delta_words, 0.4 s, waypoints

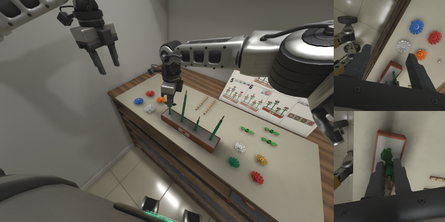R 16 342 364, 0 100 0, 27 0 96, 15. L -207 187 389, 0 100 0, 42 0 91, 58. Base. Camera 468, 0 74 68, 100 0 0

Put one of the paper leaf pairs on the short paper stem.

R right 0 open 10 L right 0 tipaway 0 B500500500
